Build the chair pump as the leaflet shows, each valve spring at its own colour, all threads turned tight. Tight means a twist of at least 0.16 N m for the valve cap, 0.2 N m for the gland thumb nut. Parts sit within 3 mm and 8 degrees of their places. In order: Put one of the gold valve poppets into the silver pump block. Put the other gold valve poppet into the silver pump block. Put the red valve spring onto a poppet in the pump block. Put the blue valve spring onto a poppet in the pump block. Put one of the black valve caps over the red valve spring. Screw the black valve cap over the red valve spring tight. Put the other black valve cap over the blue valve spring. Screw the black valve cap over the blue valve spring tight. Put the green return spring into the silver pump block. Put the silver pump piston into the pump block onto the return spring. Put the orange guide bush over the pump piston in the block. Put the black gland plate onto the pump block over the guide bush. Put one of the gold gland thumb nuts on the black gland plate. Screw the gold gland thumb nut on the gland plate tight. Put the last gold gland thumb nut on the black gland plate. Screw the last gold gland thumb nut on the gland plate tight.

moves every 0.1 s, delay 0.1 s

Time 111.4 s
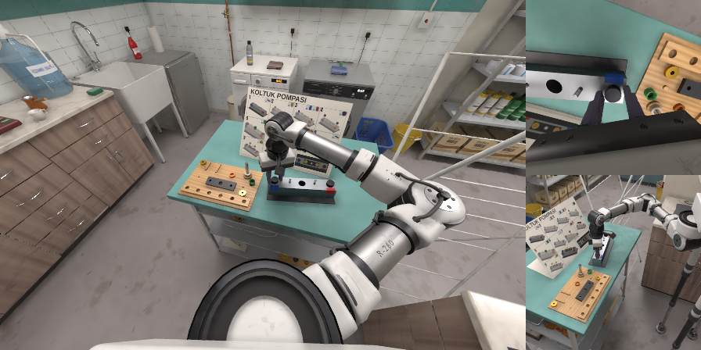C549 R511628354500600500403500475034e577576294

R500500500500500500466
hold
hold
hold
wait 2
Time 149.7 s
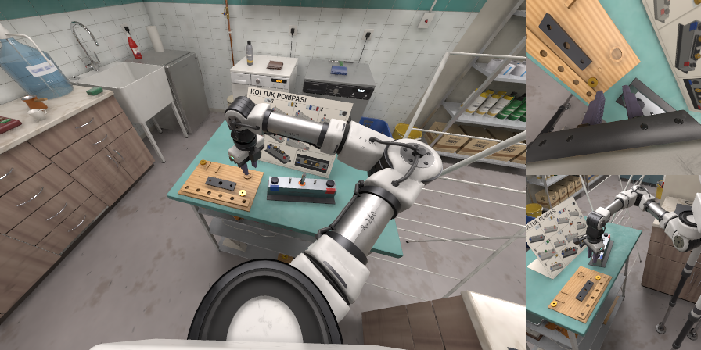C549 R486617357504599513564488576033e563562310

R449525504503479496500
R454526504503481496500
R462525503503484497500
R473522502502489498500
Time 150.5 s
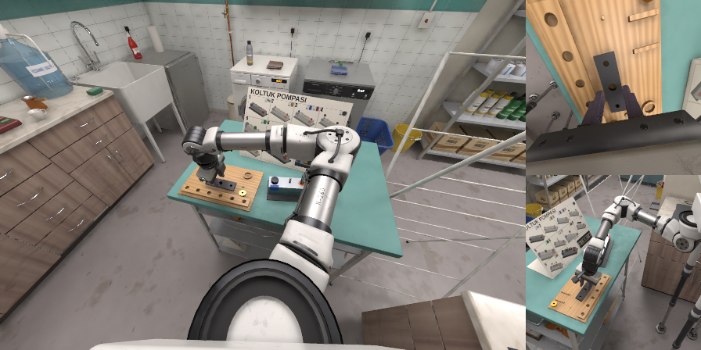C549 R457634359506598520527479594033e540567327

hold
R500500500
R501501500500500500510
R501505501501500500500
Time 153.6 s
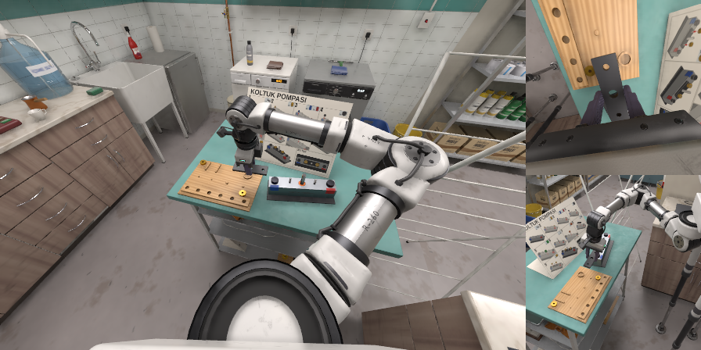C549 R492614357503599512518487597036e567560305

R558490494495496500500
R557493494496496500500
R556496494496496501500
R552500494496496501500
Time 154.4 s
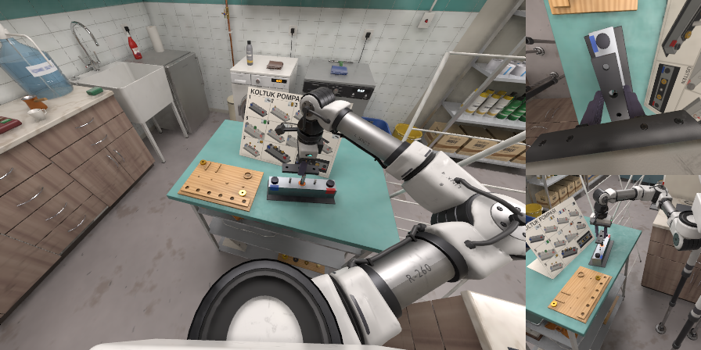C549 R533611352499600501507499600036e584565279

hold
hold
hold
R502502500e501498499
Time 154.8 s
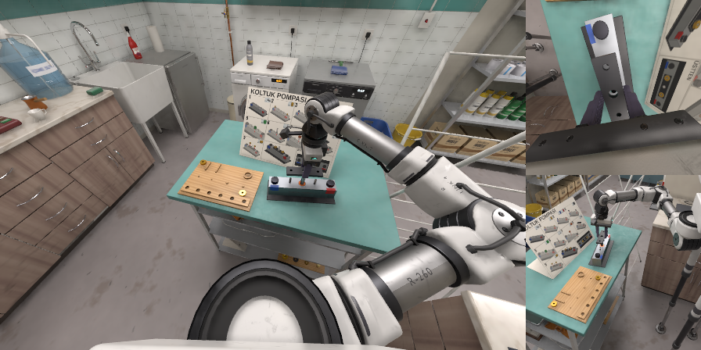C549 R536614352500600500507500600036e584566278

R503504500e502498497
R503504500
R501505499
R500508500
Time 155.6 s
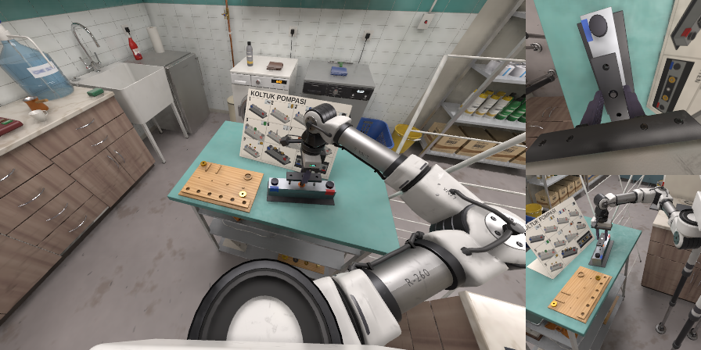C549 R537621352500600500507500600036e585570277

hold
R501501500
R502503500
R501505500
R500506500
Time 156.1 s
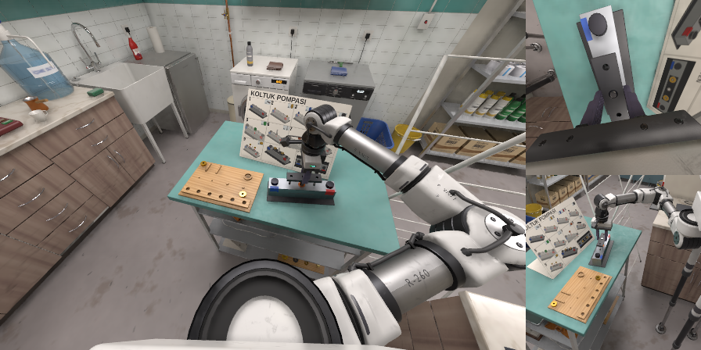C549 R537622352500600500507500600036e585570277

R500505500
R500504500
R500505500
R500506500
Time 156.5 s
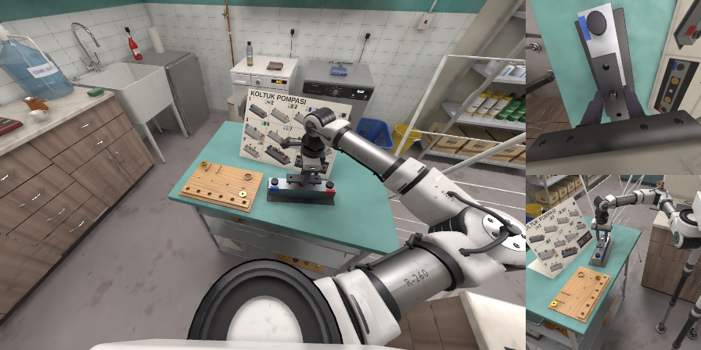C549 R537624352500600500507500600036e585571277

hold
hold
R500500500
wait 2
R500505500
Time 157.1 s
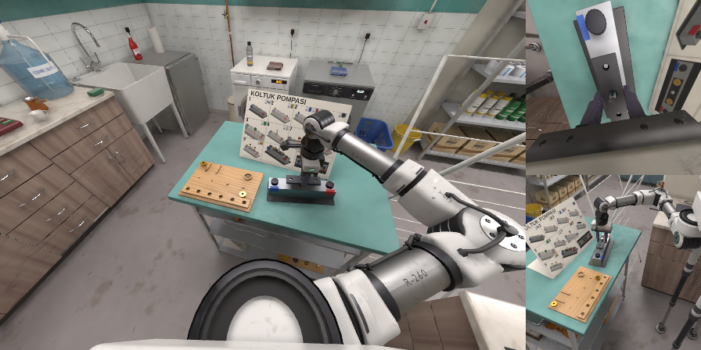C549 R537626352500600500507500600036e585572277

R500511500
R500512500
R500509500
R500509500
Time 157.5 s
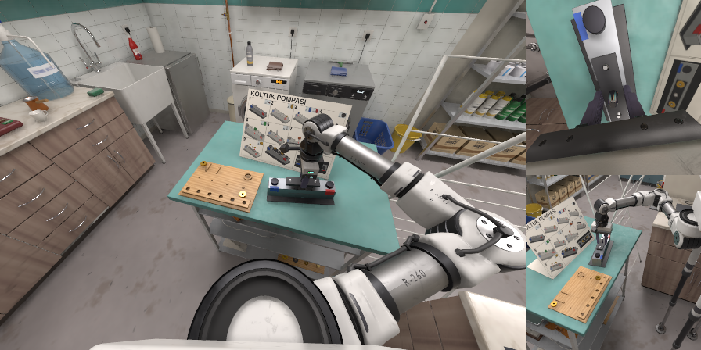C549 R537628352500600500507500600036e585573277

R500510500
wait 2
R500506500
R500502500
R499501500
R498501500
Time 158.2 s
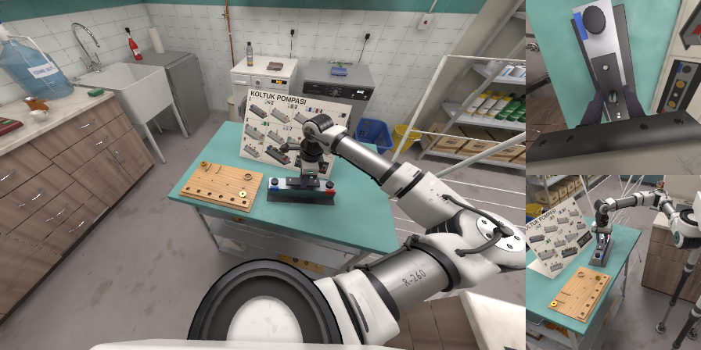C549 R537628352500600500507500600036e585573277

hold
R500501499
hold
hold
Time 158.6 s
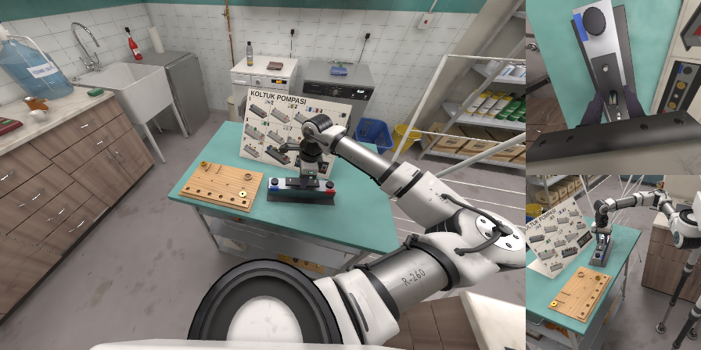C549 R537629352500600500507500600036e585573277

hold
R500502500
R500504500
R500505500
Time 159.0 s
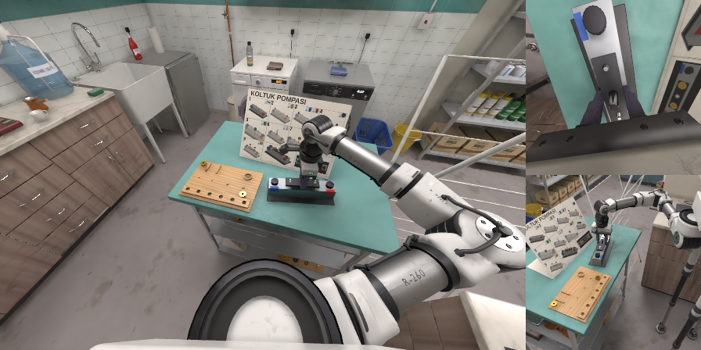C549 R537629352500600500507500600036e585573277

R500503500
hold
R500500500
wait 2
R500500500500500500510
R500500500500500500507
hold
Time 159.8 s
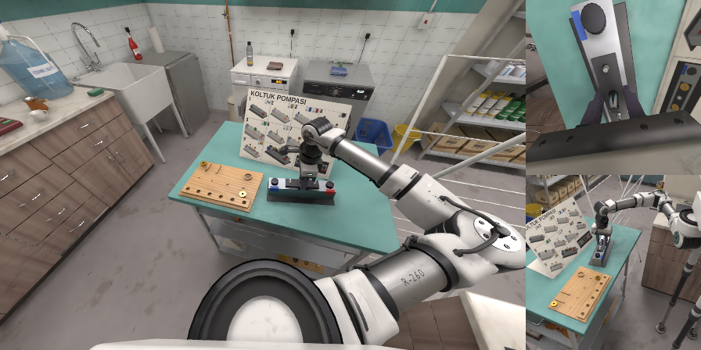C549 R537631352500600500507500600036e585574277

hold
hold
hold
R500496500
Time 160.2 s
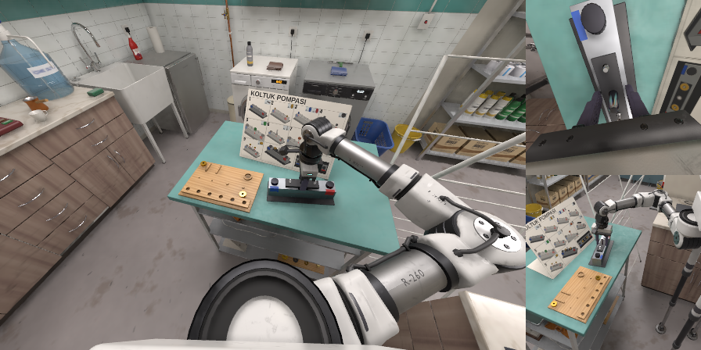C549 R537631352500600500507500600043e585574277

R500490500
R495481500500497500500
R488474499500492500500
R475473499500483500500
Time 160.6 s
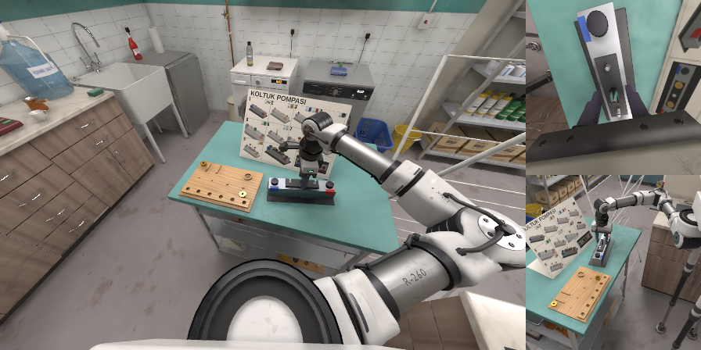C549 R535625352500600500504500600043e585572277

R459480497500472500500
R447491496500464500500
R443501496500461500500e484506535
R442509496500461501500
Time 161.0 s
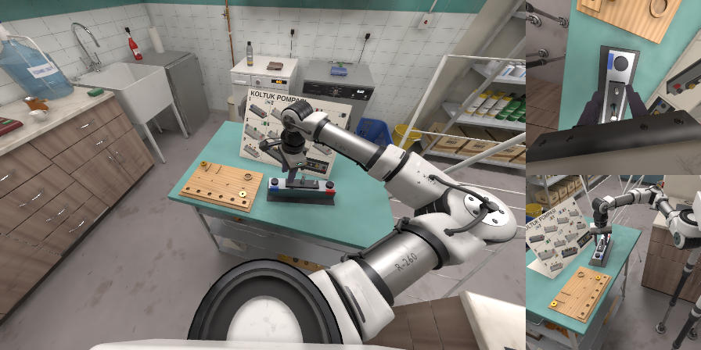C549 R519619350500600500464500593043e582568285

R442514496500461501500
R444519496500462500500
R446522496500463500500
R453525497500467500500
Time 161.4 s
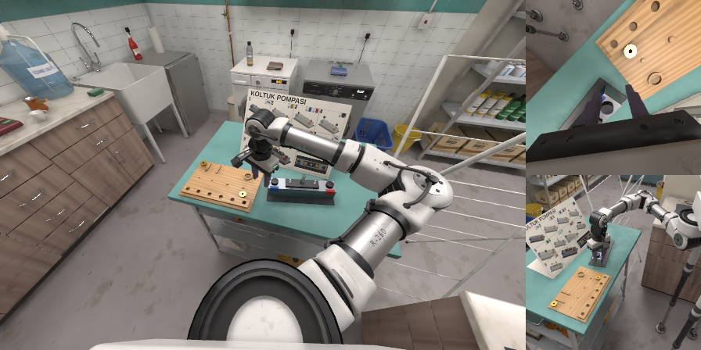C549 R496625349500600500421500561043e573572300

R462525497500473500500
R473523498500482501500
R484519499500490501500
R493513500500495500500
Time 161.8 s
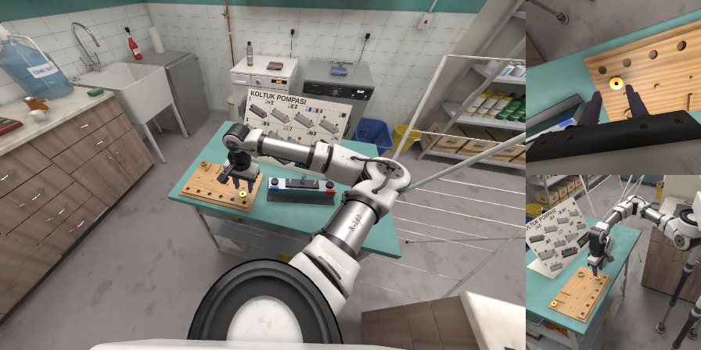C549 R482634348500600500405500531043e564577311

R497507500
hold
hold
hold
R501504499500500500495
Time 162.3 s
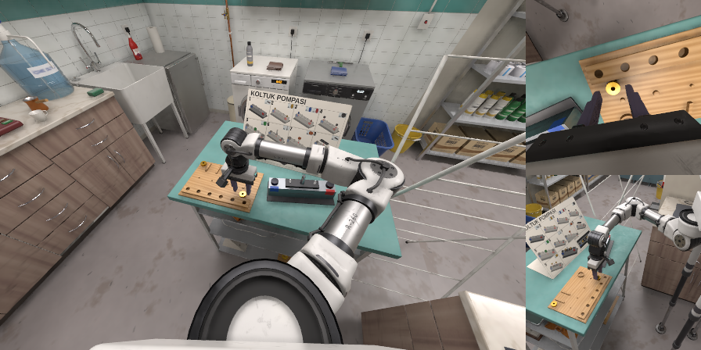C549 R480637348500600500404500528043e562578313

R501509499
R501512499
R500511500
R500509500
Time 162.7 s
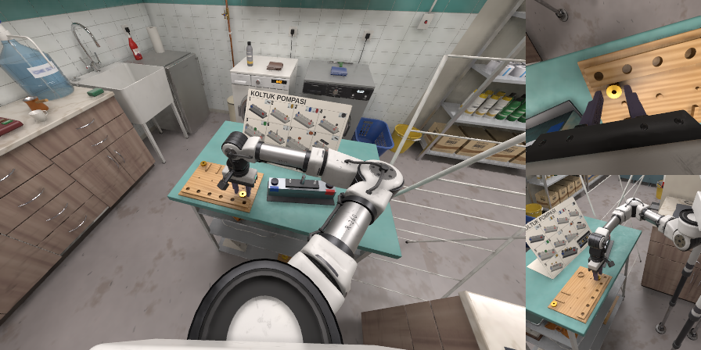C549 R481641348500600500404500528038e563580312

R500507500
hold
hold
hold
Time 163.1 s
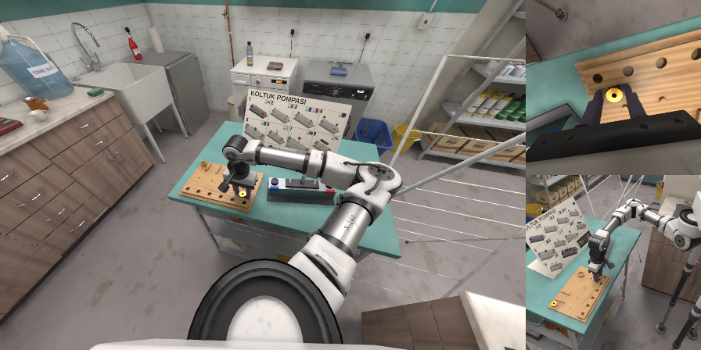C549 R481643348500600500404500528038e563581312

R500500500500500500462
hold
hold
hold
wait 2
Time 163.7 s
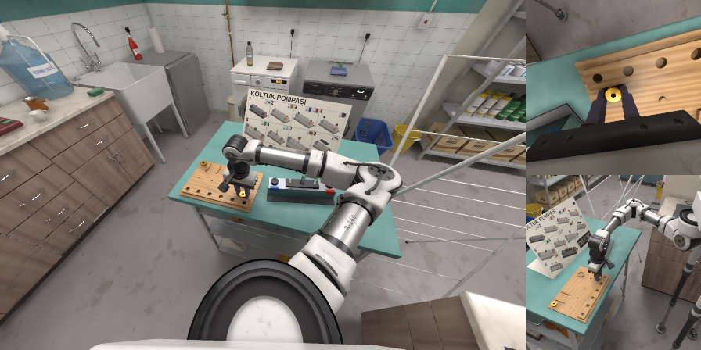C549 R481643348500600500404500528025e563581312

R500496500
R500490500
R502481501
R507473501500499500500e506491495
R516467501500497500500
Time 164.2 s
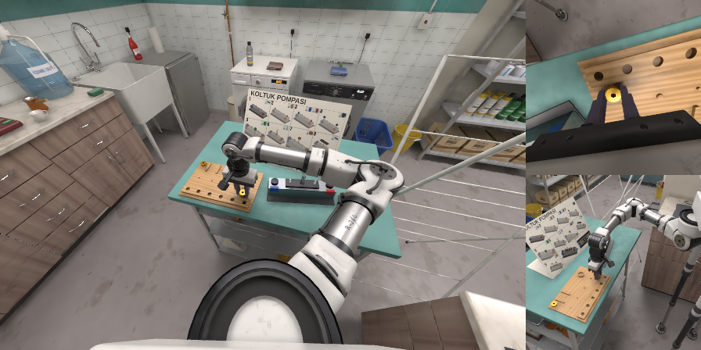C549 R481639348500600500404500528025e563579312

R528465501500495500500
R538467502500493500500
R545470503500491500500
R550475503499490500500
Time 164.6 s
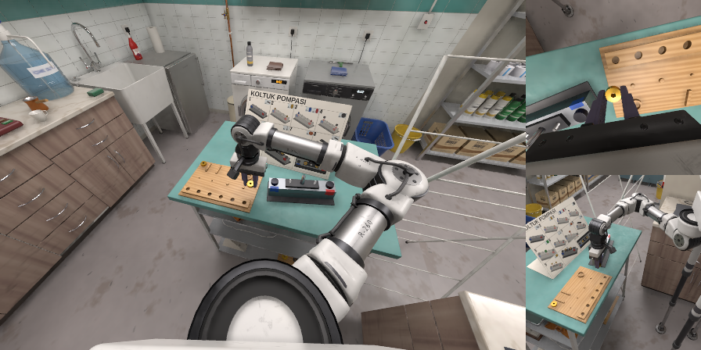C549 R491626348500600500402500522025e569574305

R552479503500490500500
R553482503500490500500
R554485503500490500500e517489466
R555488503500490499500e515483465
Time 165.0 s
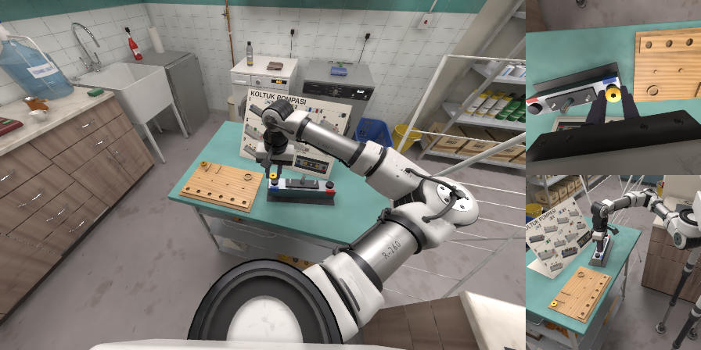C549 R511617349499600500400499508025e579571291

R555490503500490499500e513487467
R555494503500490499500
R554499503500490500500
R545508502500491500500
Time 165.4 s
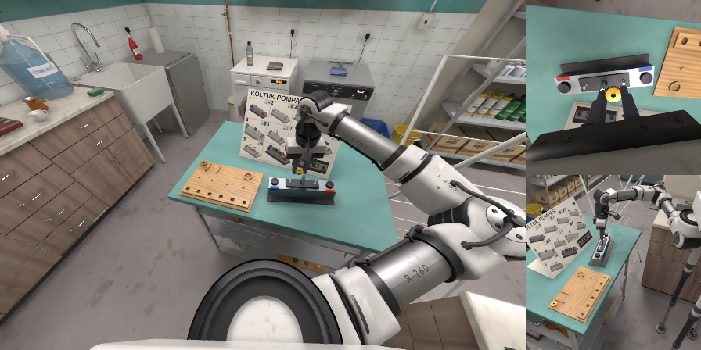C549 R534612351500600500400500494025e584567278

R531518501500494500500
R516523501500496499500
R506522501
R501515500
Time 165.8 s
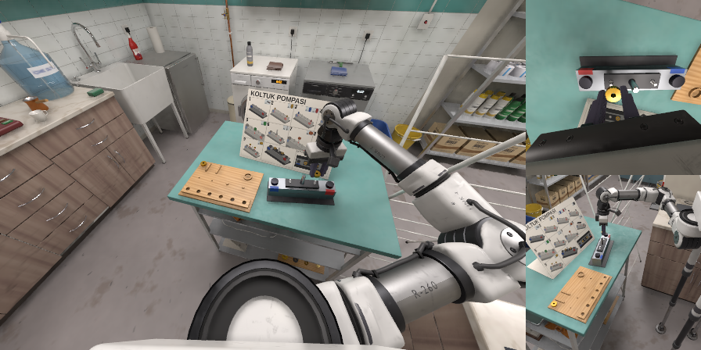C549 R547618351499600500401499484025e587572272

hold
hold
hold
R500502500
R501504500
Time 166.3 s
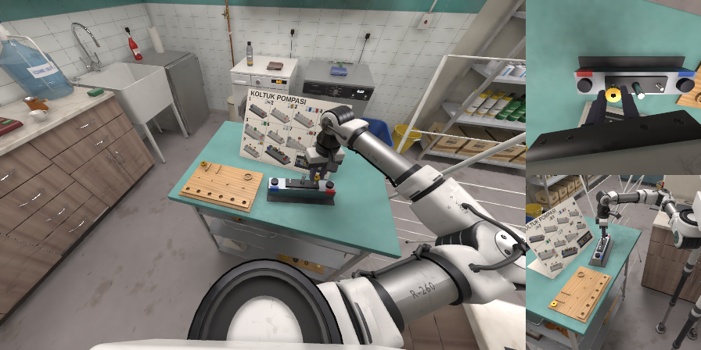C549 R548622351500600500401500484025e587573272

R501505499
R500504500
R500505500
R500505500
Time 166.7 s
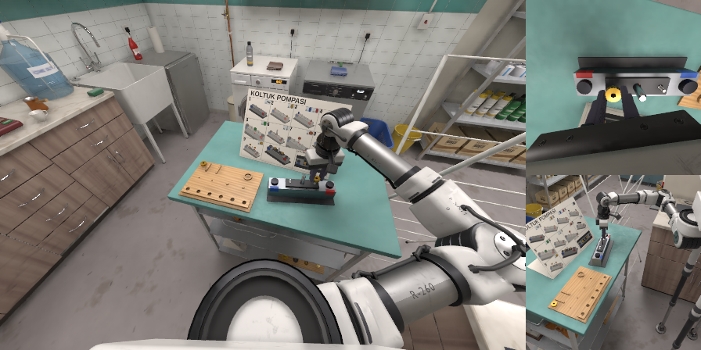C549 R548624351500600500401500484025e587574271

R500504500
hold
hold
hold
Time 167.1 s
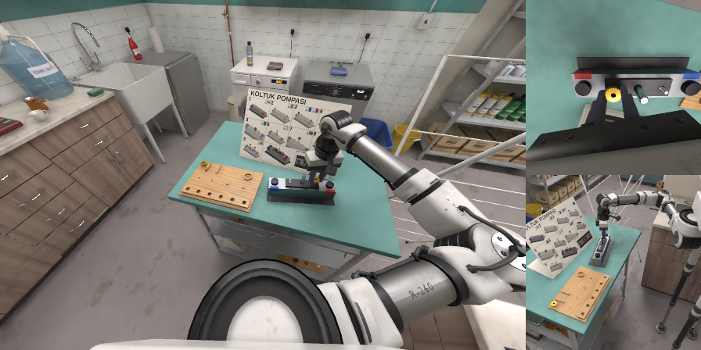C549 R548625351500600500401500484025e587575272

R500502500
R500505500
R500506500
R500504500
hold
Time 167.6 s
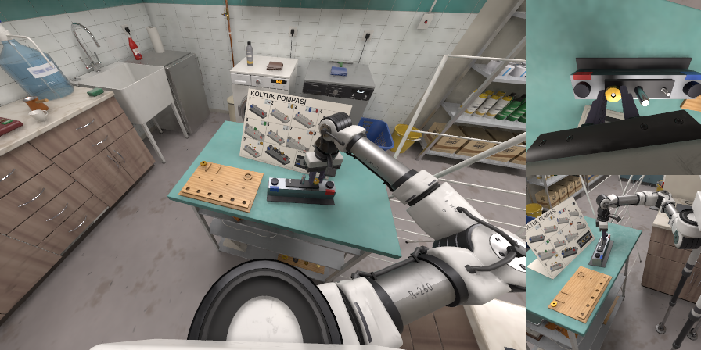C549 R548627351500600500401500484025e587576272

hold
R500502500500524500500
R500502500500549500500
R500502500500562500500
R500502500500563500500
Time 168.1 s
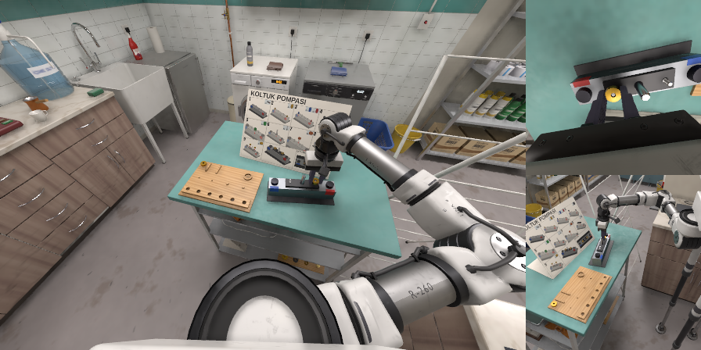C549 R548627351500600500401500515025e587575271

R500502500500563500500e500501500
R500502500500563500500
R500502500500563500500
R500502500500563500500
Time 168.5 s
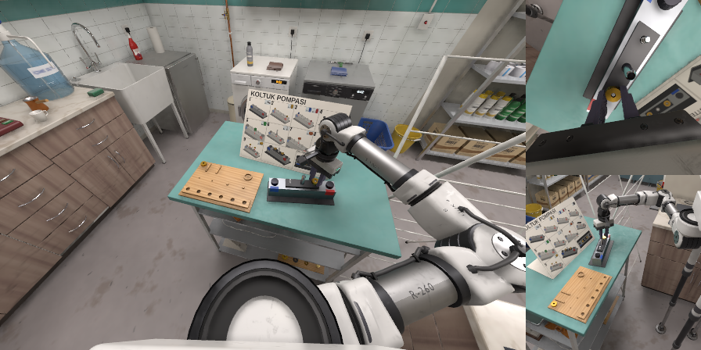C549 R548627351500600500448500585025e587575271

R500501500499563500500
R500501500499563500500
R500501500500563500500
R500501500500563500500
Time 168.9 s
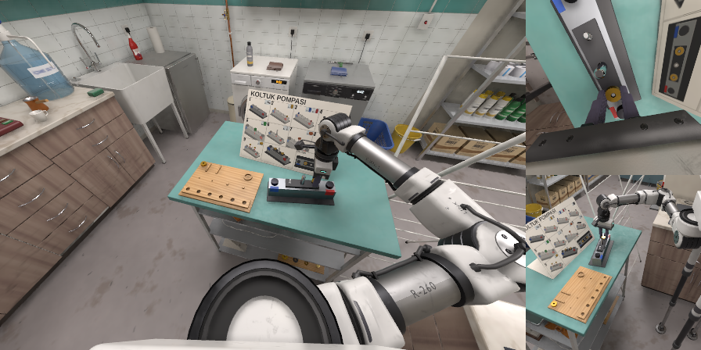C549 R548627351500600500532500595025e587572271

R500501500500563500500
R500501500500562500500
R500501500500562500500
R500501500500563500500e500497499
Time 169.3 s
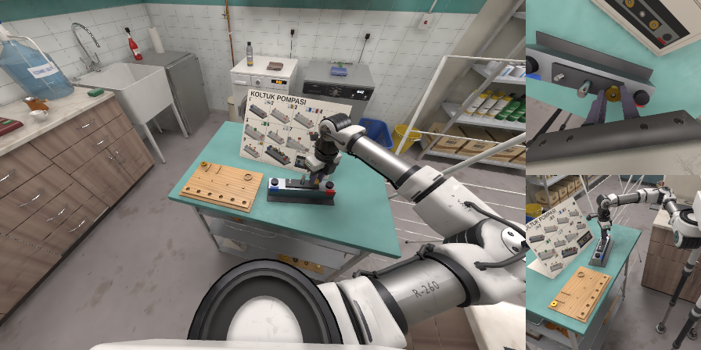C549 R548627351500600500593500536025e587570271

R500501500500563500500
R500501500500562500500
R500501500500562500500
R500501500500562500500
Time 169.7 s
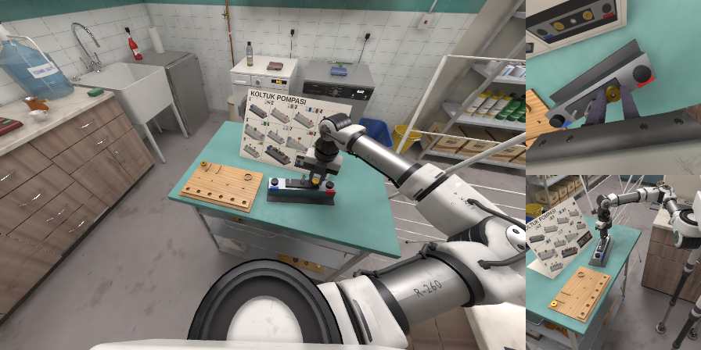C549 R548627351500600500587500451025e587568271

R500501500500563501500
R500501500500563501500
R500501500500563500500
R500501500499562500500e498493502
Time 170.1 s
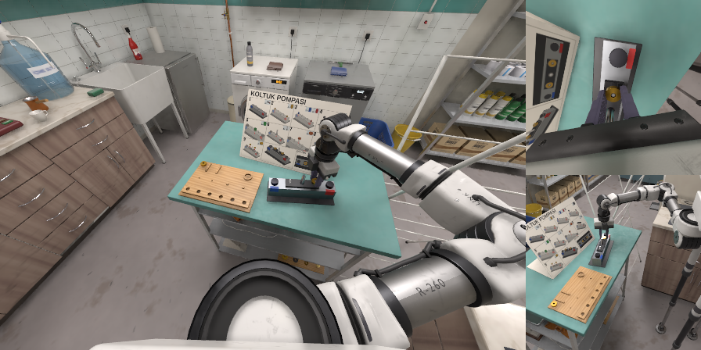C549 R548627351500600500518500402025e586564270

R500500500499562500500
R500500500500558500500
R500500500500538500500
R500500500500516500500
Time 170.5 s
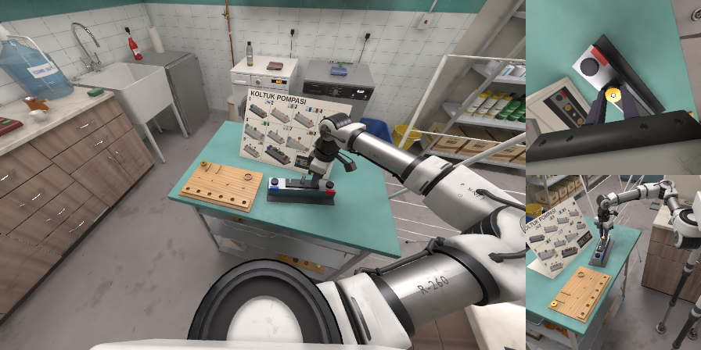C549 R548627351500600500438500421025e586560270

hold
hold
R500500500500500500510
R500500500500500500508
hold
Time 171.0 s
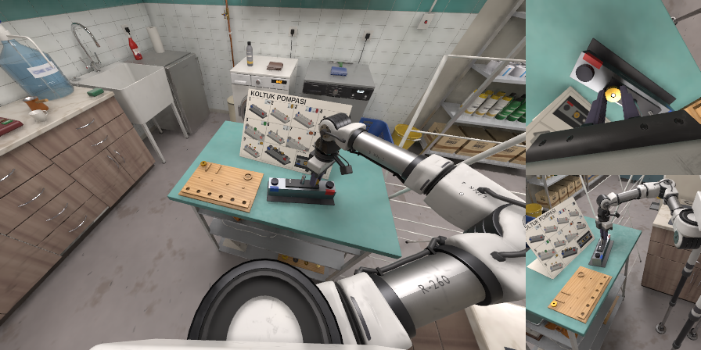C549 R548627351500600500428500431025e585559270

hold
R500500500500496500500
R500500500500477500500
R500500500500455500500
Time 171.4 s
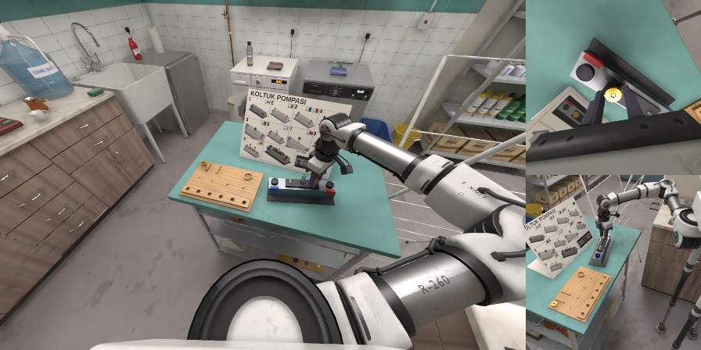C549 R548627351500600500431500428033e585559270

R500501500500442500500e502513501
R500501500500440500500
R500500500500440500500
R500499500500440500500
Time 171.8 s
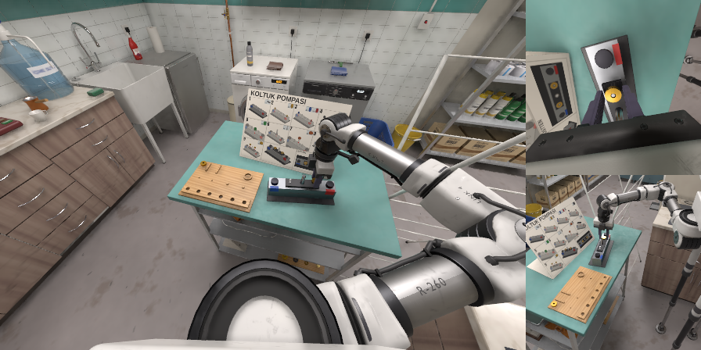C549 R548627351500600500502500400033e586563271

R500500500500439500500
R500501500501439500500
R500500500501440500500
R500500500500440500500e501510501
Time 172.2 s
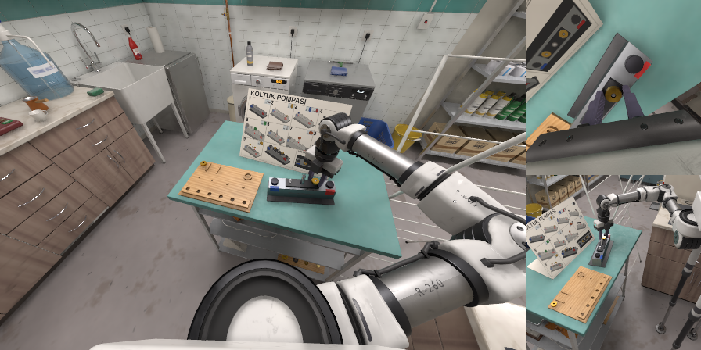C549 R548627351500600500577500436033e587566271

R500500500500440500500
R500501500500440500500
R500500500500440500500
R499500500500439500500
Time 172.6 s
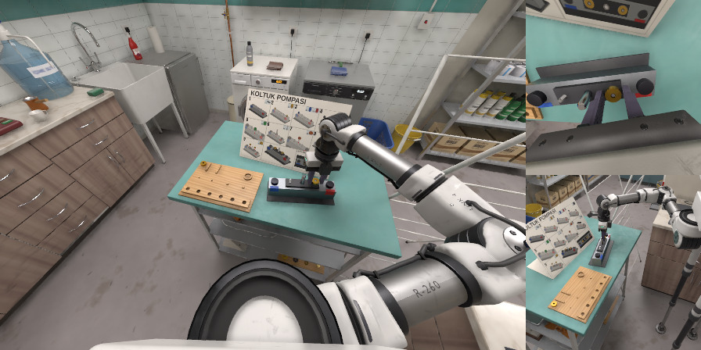C549 R548627351500600500599500514033e587569271

R500500500501439500500
R500500500501440500500
R500500500500440500500
R500500500500440500500e500509502
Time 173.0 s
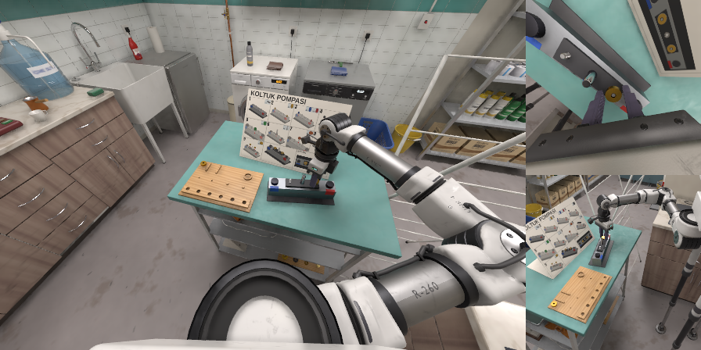C549 R548627351500600500555500584033e587571271

R500500500500439500500
R500500500500439500500
R500500500500440500500
R500500500500440500500
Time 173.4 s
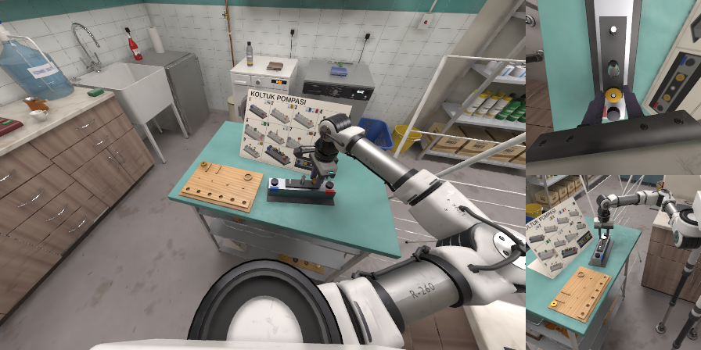C549 R548627351500600500473500596033e587574271

R500500500500440500500
R500500500500440500500
R500500500500440500500
R500500500500443500500e500507501
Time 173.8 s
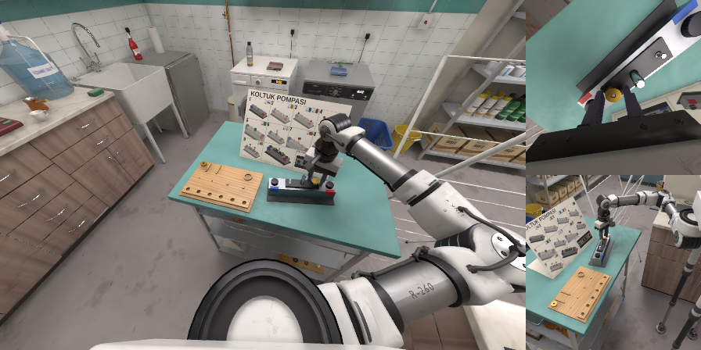C549 R548627351500600500410500545033e587575271

R500500500500463500500
R500500500500485500500
R500500500
R500500500500500500500
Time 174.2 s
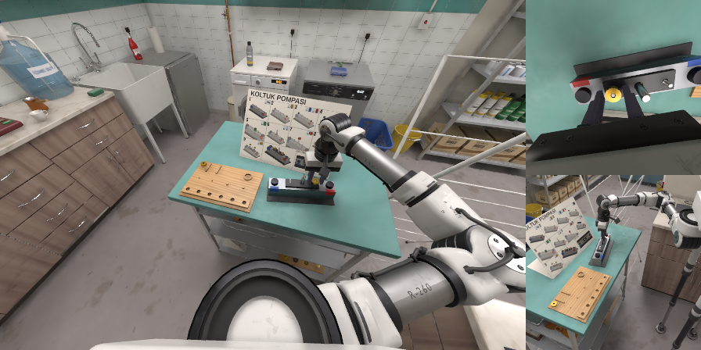C549 R548627351500600500400500502033e587577271

hold
hold
R500500500500500500467
hold
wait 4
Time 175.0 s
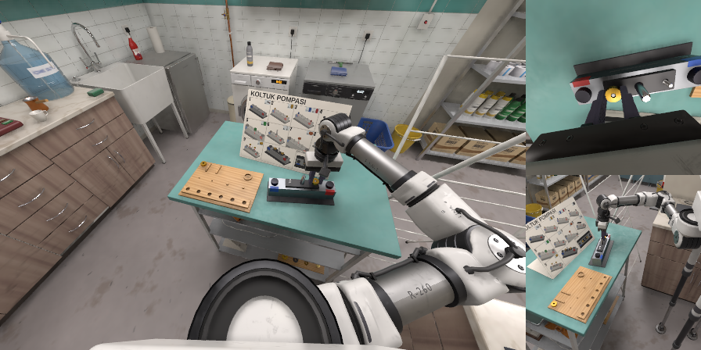C549 R548627351500600500400500502025e587577271

R500500500500513500500
R500500500500535500500
R500500500500553500500
R500500500500559500500
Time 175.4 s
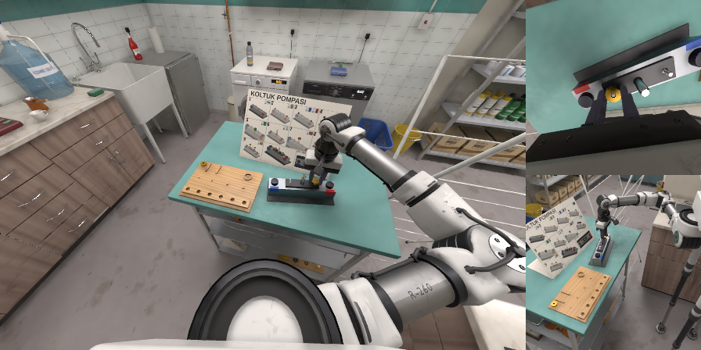C549 R548627351500600500405500533025e587576271

R500500500500560500500
R500500500500560500500
R500500500500561500500
R500500500499561500500
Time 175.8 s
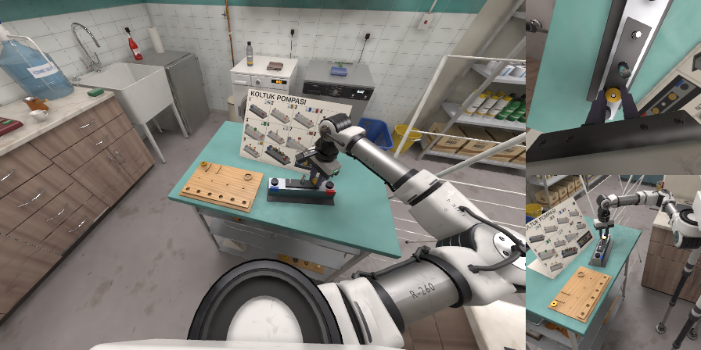C549 R548627351500600500461500592025e587574271

R500500500499560500500
R500500500500560500500e500497499
R500500500500560500500
R500500500500561500500
